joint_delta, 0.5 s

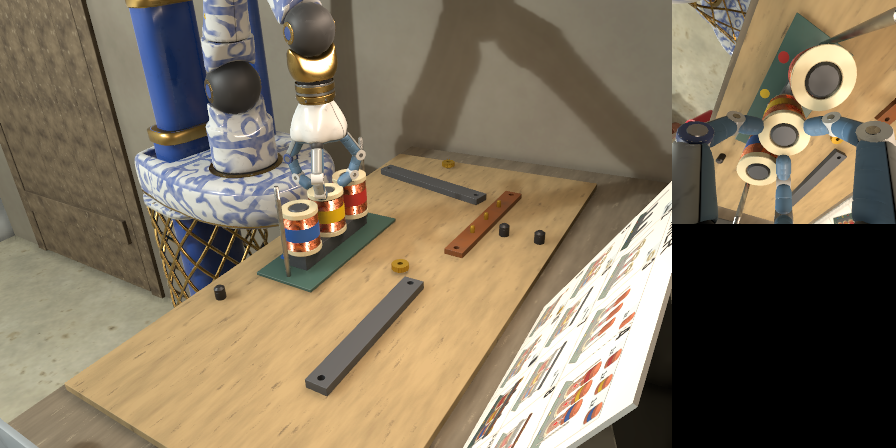R joints 15 9 2 122 -1 49 -24, 405 -87 121, 0 -1 -100, 98 18 0, 49, tips 0 -33 136, 28 16 134, -28 15 134. Torso joints 531. Base. Camera 1045 -655 498, -66 60 -46, 70 71 -9

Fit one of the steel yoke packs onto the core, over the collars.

R500500500501500499500507t500497504i503502505m497502505 B500500500
